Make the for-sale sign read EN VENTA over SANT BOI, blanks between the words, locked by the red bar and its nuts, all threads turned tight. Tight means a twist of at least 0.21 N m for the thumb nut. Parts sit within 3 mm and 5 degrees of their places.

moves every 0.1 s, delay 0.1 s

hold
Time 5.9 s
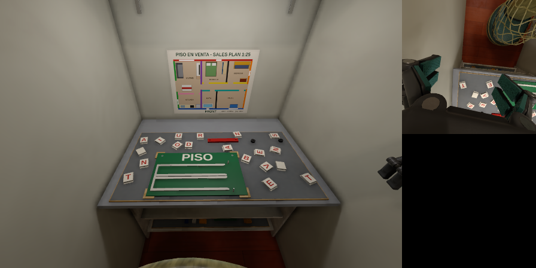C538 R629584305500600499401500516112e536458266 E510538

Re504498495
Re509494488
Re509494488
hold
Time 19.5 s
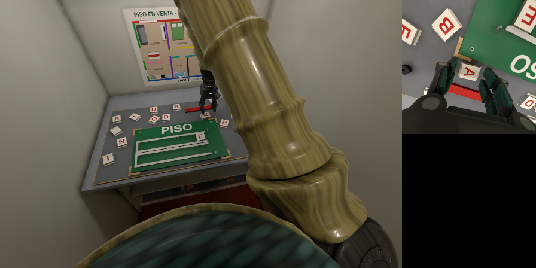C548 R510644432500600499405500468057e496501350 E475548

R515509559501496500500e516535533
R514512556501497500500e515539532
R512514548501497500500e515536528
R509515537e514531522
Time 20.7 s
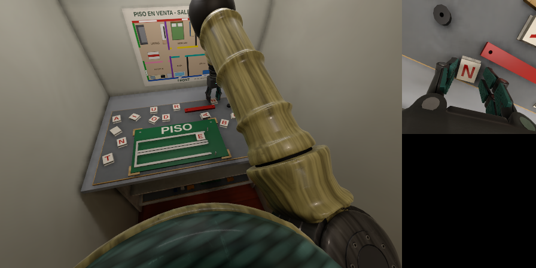C548 R519653465500600499408500461057e505524368 E475548

R502507500
R501504500501500500484
R500501500
R499499499
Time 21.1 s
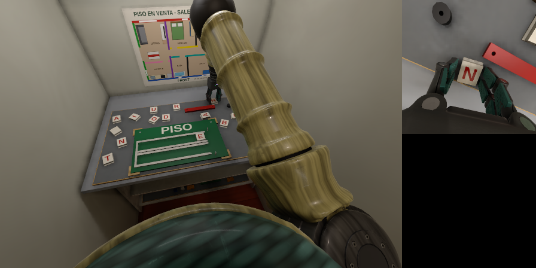C548 R519656465500600500408500461044e506525369 E475548

hold
hold
R500494500
R500488499
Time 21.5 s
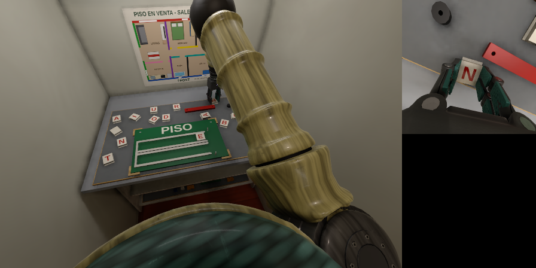C548 R519656465500600500408500461044e506524369 E475548

R500480496
R499477490500501500500
R498477479500502500500
R498482465500502500500e490469479
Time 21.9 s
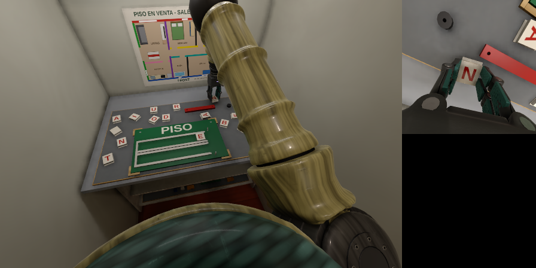C548 R519648462500600501407500462044e505516364 E475548

R497489450500503500500e486465473
R496495439499504500500e487464470
R495499433499504500500e488465469
R495500431499505500500e490467468
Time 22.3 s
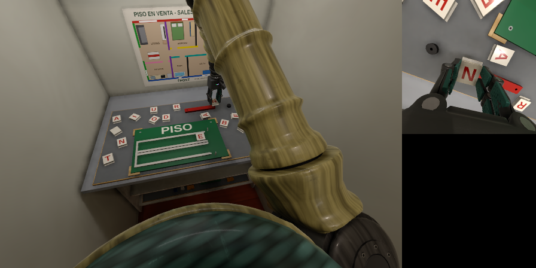C548 R518644440500600501406500467044e500500352 E475548

R496500430499505500500e492469468
R495500430499504500500e493471469
R495502432499504500500e495474472
R495504436499504500500
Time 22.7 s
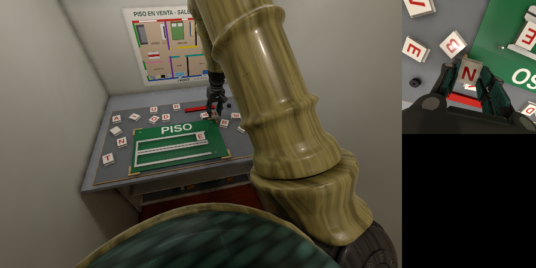C548 R516644410500600501404500473044e498487338 E475548

R497505446499504500500
R497505458499503500500
R498504474
R499503488
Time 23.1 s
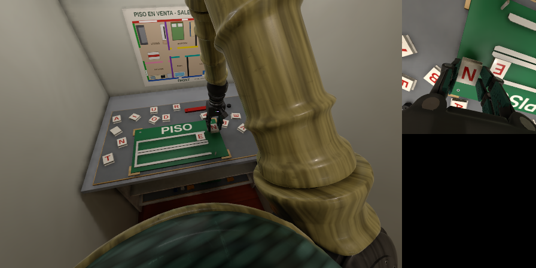C548 R515646389500600501403500478044e499481332 E475548

R499502495
hold
hold
hold
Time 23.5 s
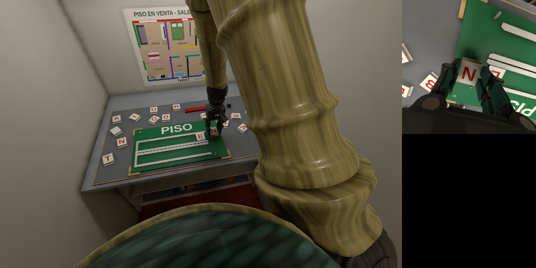C548 R515646387500600500403500478044e499481332 E475548

R500505500
R499510500500501499500
R498513500
R497513501
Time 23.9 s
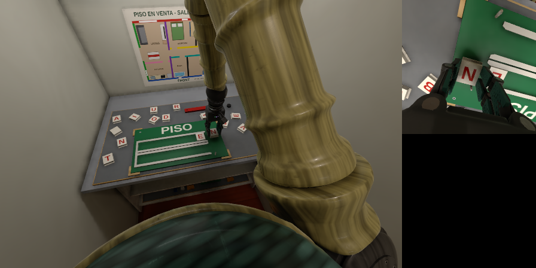C548 R514650387501600500402501478044e498484335 E475548

R498511500
R498509499
R495504498
R491501497
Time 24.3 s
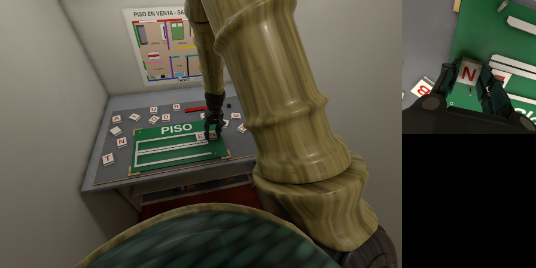C548 R513654387501600500402501479044e498486337 E475548

R487500497e489502495
R484500497e486502493
R480501496e485502492
R477500495500500501500e485502491
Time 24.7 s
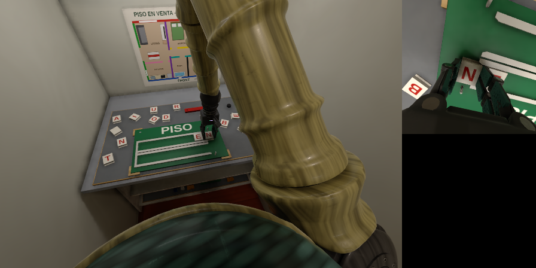C548 R506653386500600500402500479044e493486334 E475548

R478500495e484502491
R480500495e486502491
R485500496e489502493
R491500498500499499510e492501495
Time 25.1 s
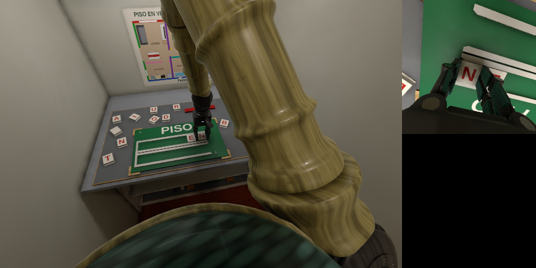C548 R498653384500600500402500479044e487487331 E475548

R495500499500499500507e496501498
Re498501499
hold
hold
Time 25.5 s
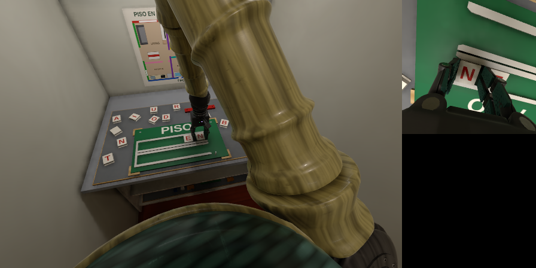C548 R497653383499600500402499478051e486487330 E475548

hold
R500495500
R500489500
R497483500
R492481500500499499506
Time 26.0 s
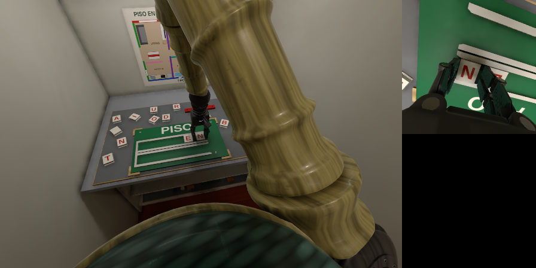C548 R497650383499600500402499478051e486485326 E475548

R480484502500497499500e494493485
R467489503500495500500e500494492
R453495505500493500500e497499496
R443499506500491500500e496503500
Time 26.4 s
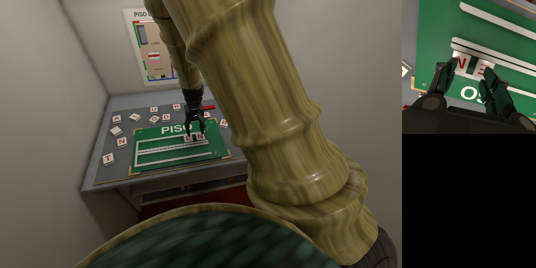C548 R486644384500600500404500473057e483483322 E475548

R436500506500490500500e494507503
R435500507500490500500e492509505
R435500507500490500500e494511509
R435500507500489501500e496512512
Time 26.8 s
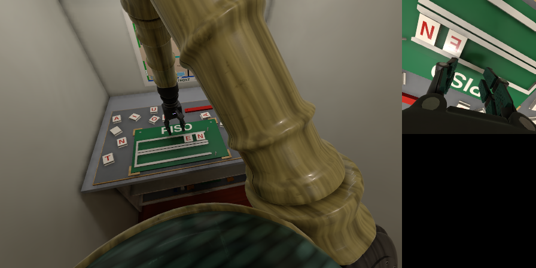C548 R459644387501600500409501459057e479487323 E475548

R435500507500489501500e496515514
R435501506500490501500e495518516
R434501507500490501500e491521516
R434501507500490501500e490523517
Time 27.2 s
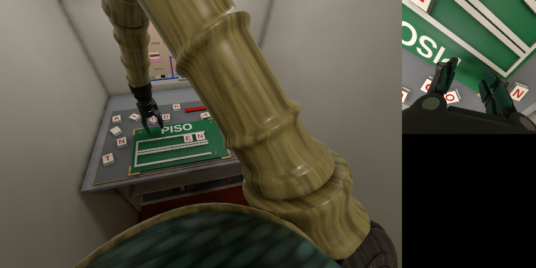C548 R430644390501600500416500445057e476494329 E475548

R435502506500490501500e491527520
R435505506500490501500e490533522
R436509507500490501500e485539520
R439513506500490501500e485543521
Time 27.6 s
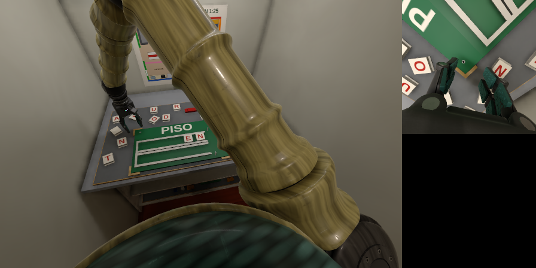C548 R402645393500600500425500433057e470508337 E475548

R448515504500492501500e488542520
R460515504501494501500e492537518
R476512503501496501500e494526512
R488508501500498501500
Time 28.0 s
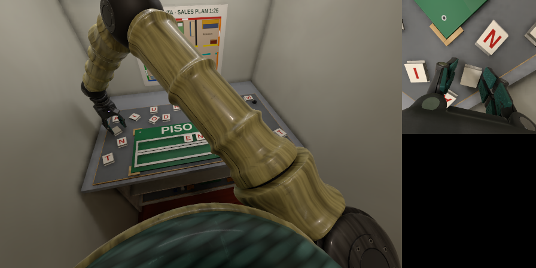C548 R382651394501600500433500426057e466524344 E475548

R496505499
hold
R501500500
hold
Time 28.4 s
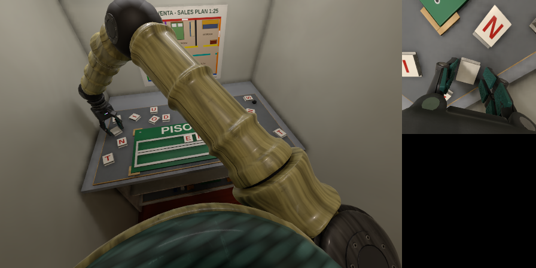C548 R380653395500600500434500425057e465526344 E475548

hold
R500501502
R499502504
R499504503
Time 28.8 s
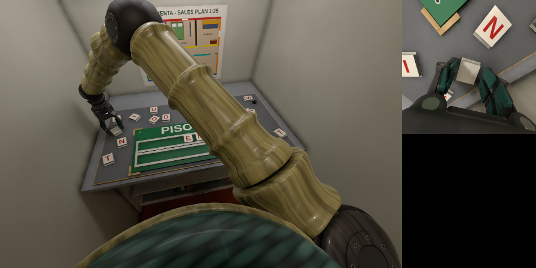C548 R380653395500600500434500425057e465526345 E475548

R500505501
R500504500
R500503500500500500484
hold
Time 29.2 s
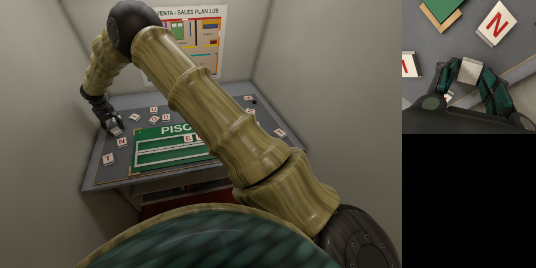C548 R380655396500600500434500425057e464528345 E475548

hold
hold
R500498500
R500494500
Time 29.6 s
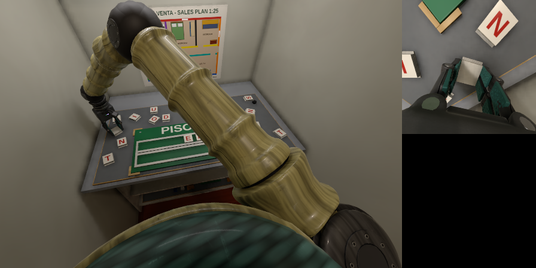C548 R380655396500600500434500425044e464528345 E475548

R501489500
R503482499
R508477499500501500500
R521478498500503500500
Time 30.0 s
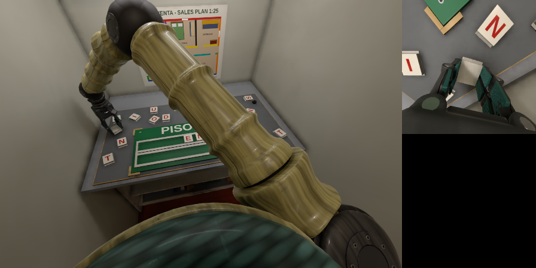C548 R381650396500600500433500425044e467522344 E475548

R535483497500505500500
R550490497500507500500
R560496497500508500500
R566499496500509499500
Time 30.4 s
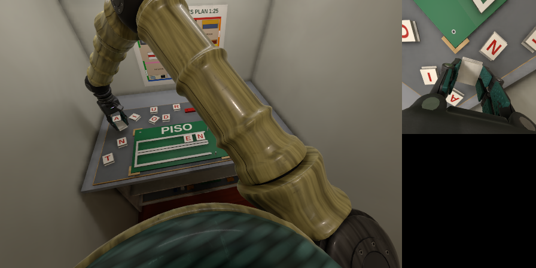C548 R398644395499600500427500431044e478507343 E475548

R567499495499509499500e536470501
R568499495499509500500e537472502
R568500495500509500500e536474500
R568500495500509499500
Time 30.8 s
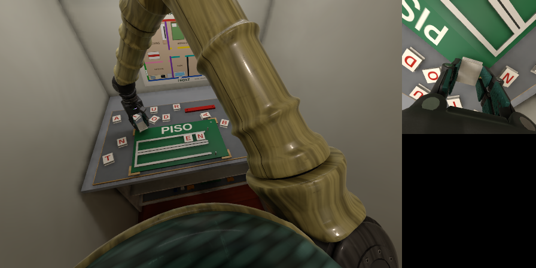C548 R427644393499600500419499442044e493495343 E475548

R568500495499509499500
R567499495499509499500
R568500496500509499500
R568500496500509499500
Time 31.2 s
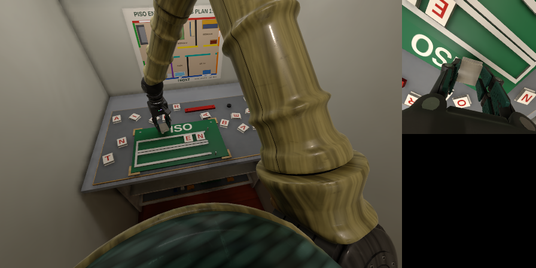C548 R456643391499600500412499453041e508486342 E475548

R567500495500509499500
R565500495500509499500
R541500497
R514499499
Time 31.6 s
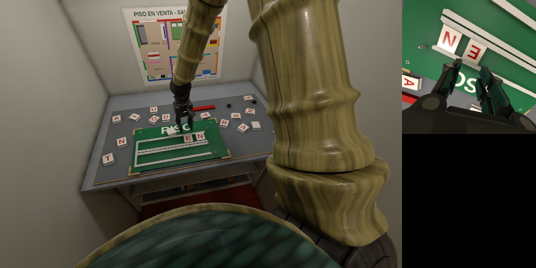C548 R484644389499600500406500465041e521480342 E475548

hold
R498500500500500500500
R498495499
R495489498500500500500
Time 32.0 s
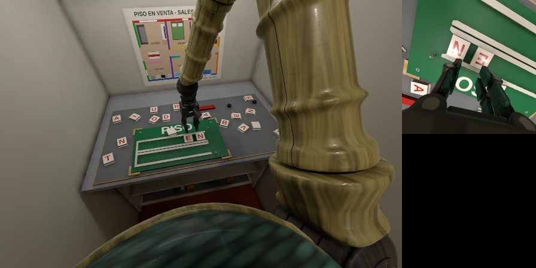C548 R485643389499600500406500465041e522480341 E475548

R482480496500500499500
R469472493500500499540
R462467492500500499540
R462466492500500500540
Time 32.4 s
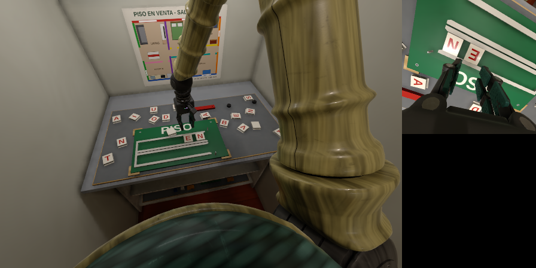C548 R476634387500600500406500465055e518475333 E475548

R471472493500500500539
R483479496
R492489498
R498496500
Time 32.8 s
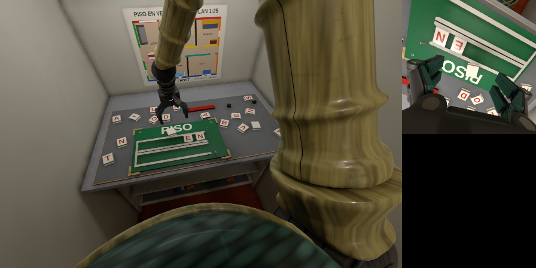C548 R465623385501600501406501465105e515471327 E475548

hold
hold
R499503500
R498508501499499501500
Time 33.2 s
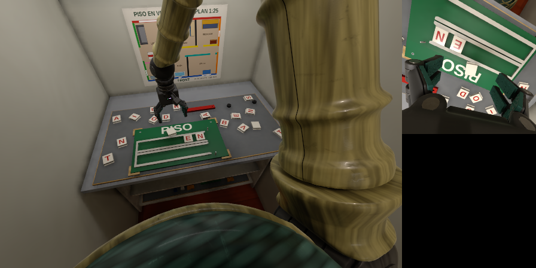C548 R464622385500600500406501465105e515471327 E475548

R496515504499498501500
R495521507500497500460
R492526509500495500460
R489528510500495500460
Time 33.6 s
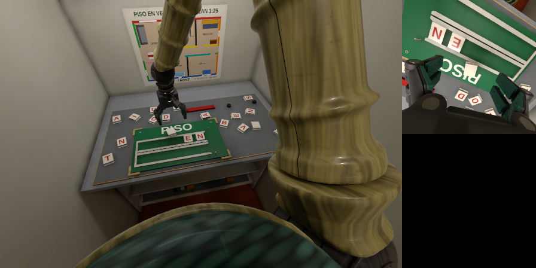C548 R463630387500600500408500461095e512477334 E475548

R491527509500495500472
R493524508501496500500
R495518504
R497512502
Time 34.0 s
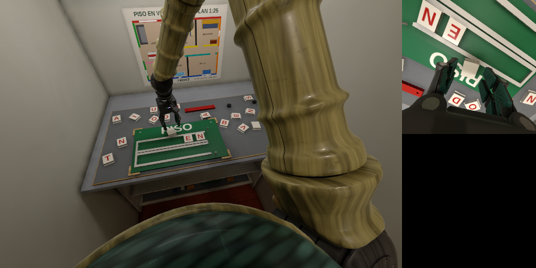C548 R459641390500600500410500455057e507485340 E475548

R499506501500499500500
hold
hold
hold
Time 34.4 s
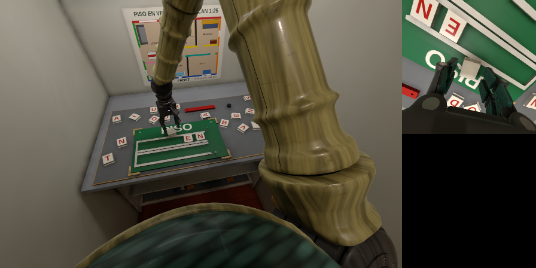C548 R459643391500600499411500455057e506486341 E475548

R499505501498500500496
R497510503496501500500
R496512505495501500500e509515519
R496509504495500501500e510514518
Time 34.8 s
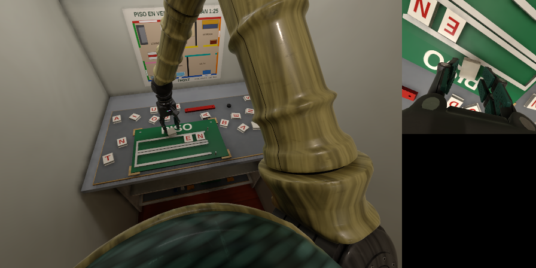C548 R458646392500600496411498455053e508490346 E475548

R498508501496500501500e506511512
R499507500498500500500e502508507
Re500504504
hold
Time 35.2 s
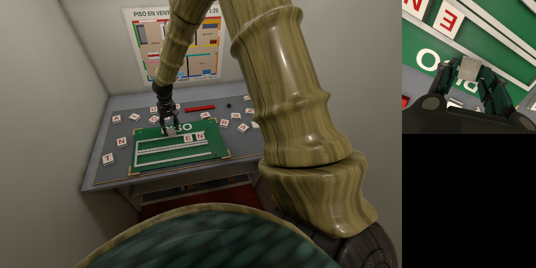C548 R457649393500600491411496455053e509493350 E475548

R500500499
R500500499
hold
R500502500
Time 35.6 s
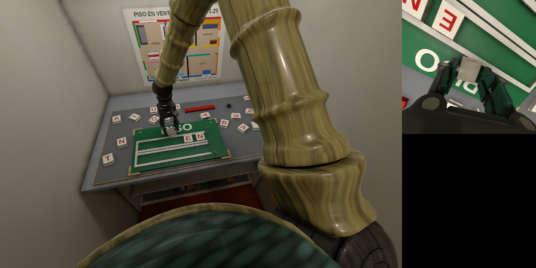C548 R457650392500600491411496455053e509494350 E475548

R500504499
R500506499
R500506499
R500504500
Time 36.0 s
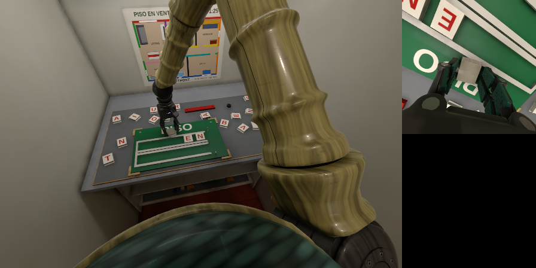C548 R457652392500600491411496455053e508495351 E475548

R500502500
hold
hold
hold
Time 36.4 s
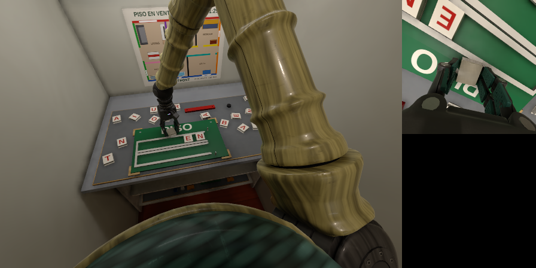C548 R457653392500600491411496455053e508495351 E475548

R500499499500500500487
hold
R499500500
hold
R500498500
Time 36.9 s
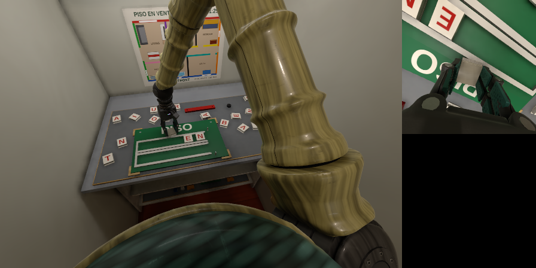C548 R457653392500600491411496455043e508495351 E475548

R500493500499500500496
R501487499500501500500
R504482499501501500500
R512481498503501500500
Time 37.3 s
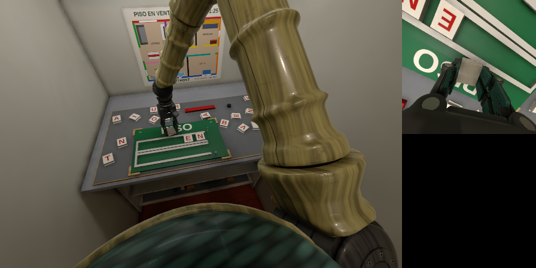C548 R457649392500600491410496456044e510492349 E475548

R524485498504503500500
R538491497505505500500
R550497495504506499500
R558499494503507499500
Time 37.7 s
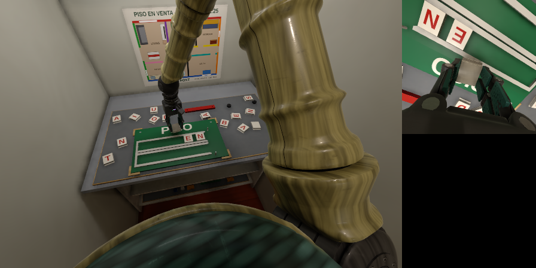C548 R470644391499600497408498461044e516483343 E475548

R561500494502507499500
R561500494501507499500
R560502494500507499500
R555503494500507499500
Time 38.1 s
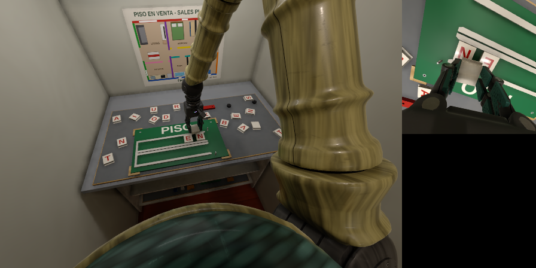C548 R496644389500600500404499471044e529478342 E475548

R545505495500506500500
R532504497500504499500
R518503498500502499500
R507502499
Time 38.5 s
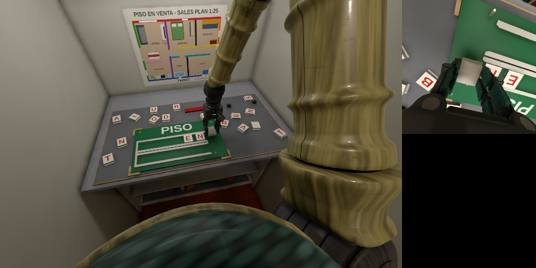C548 R513646387500600500403500478044e537478342 E475548

hold
hold
hold
R498505500
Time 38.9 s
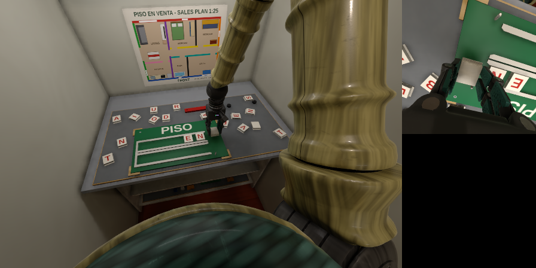C548 R515646387500600500402500478044e537478342 E475548

R497510500
R497514500
R498513500
R498511499
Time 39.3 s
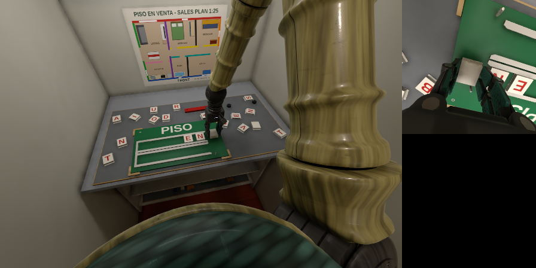C548 R514651387500600500402500478044e535481346 E475548

R497508499
R494504498
R491501497
R487501496
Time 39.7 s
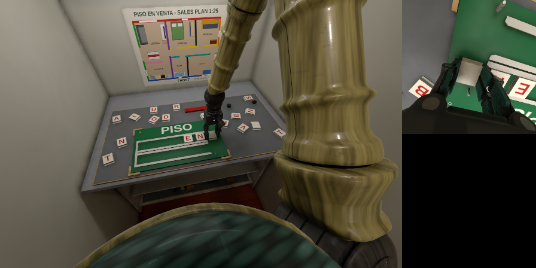C548 R511654386500600500402500478044e532483347 E475548

R484501496
R480501496
R477500495
R477500495
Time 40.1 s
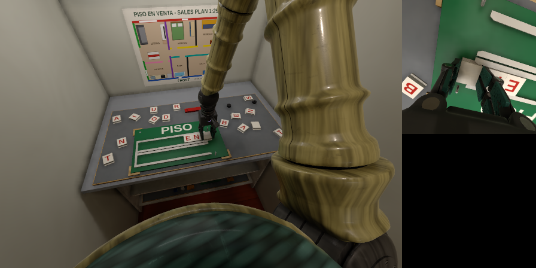C548 R503653385500600500402499478044e526483346 E475548

R479500495e486501497
R485499497
R491500498500500500510
R496500499500500500507
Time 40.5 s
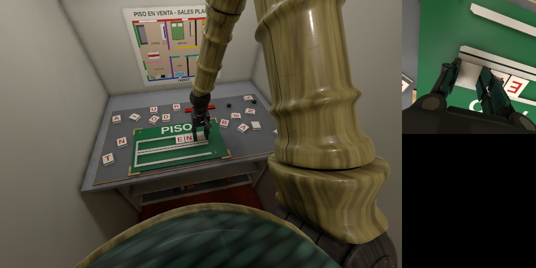C548 R497653383500600500402500478046e521483345 E475548

hold
hold
hold
hold
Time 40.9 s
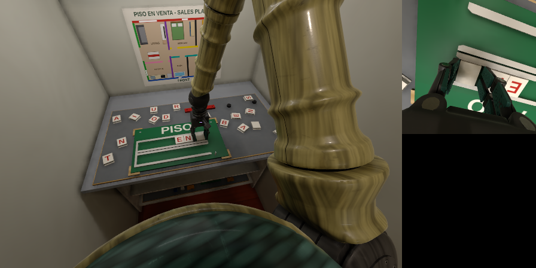C548 R496653383500600500402500478051e521483345 E475548

hold
R500494500
R500489500500501500500
R501483500500503500500
R503481500500506500506
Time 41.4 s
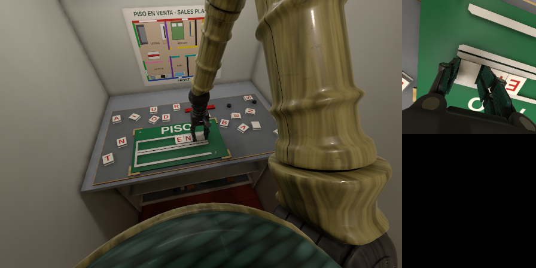C548 R496650383500600500402500479051e523480342 E475548

R507484502500515500500
R513490504500525500500
R518496505500535500500
R522499506500543500500
